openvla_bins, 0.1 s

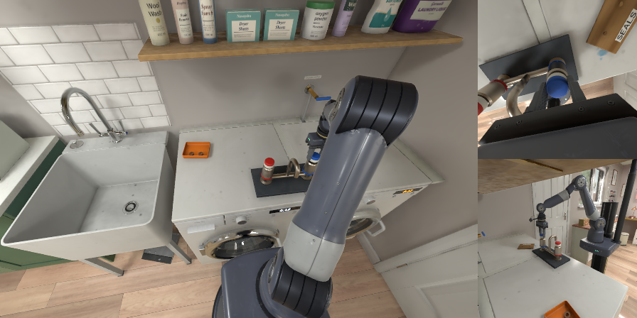R 325 -10 766, 0 67 75, 99 -9 8, 40. Camera 722, 0 -67 -75

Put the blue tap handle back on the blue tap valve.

128 129 129 128 128 128 68
